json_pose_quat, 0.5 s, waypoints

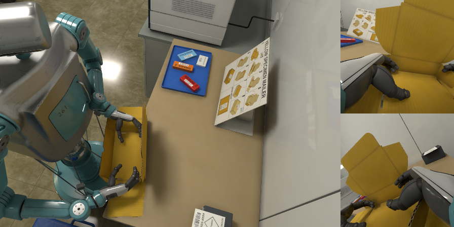R 383 -115 918, 2 98 -18, 99 1 15, 49, tips 15 15 124, 21 78 125, 4 79 125. L 341 40 883, 48 -67 -57, -84 -54 -7, 69, tips 15 -5 124, 21 -89 125, 4 -89 125. Base. Camera 570 -396 1843, -8 54 -84, 96 26 7
{"right": {"position": [0.383, -0.115, 0.918], "rotation": [0.411, -0.505, -0.578, -0.492], "gripper": 0.049, "thumb": [0.015, 0.015, 0.124], "index": [0.021, 0.078, 0.125], "middle": [0.004, 0.079, 0.125]}, "left": {"position": [0.341, 0.040, 0.883], "rotation": [0.195, 0.770, -0.437, 0.422], "gripper": 0.069, "thumb": [0.015, -0.005, 0.124], "index": [0.021, -0.089, 0.125], "middle": [0.004, -0.089, 0.125]}, "base": [0.000, 0.000, 0.000]}

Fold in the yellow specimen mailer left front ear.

{"right": {"position": [0.384, -0.110, 0.906], "rotation": [0.408, -0.541, -0.539, -0.500], "gripper": 0.048, "thumb": [0.015, 0.014, 0.124], "middle": [-0.002, 0.076, 0.125]}, "left": {"position": [0.375, 0.050, 0.881], "rotation": [0.211, 0.752, -0.470, 0.411], "gripper": 0.070, "thumb": [0.016, -0.004, 0.124], "middle": [0.004, -0.090, 0.125]}}
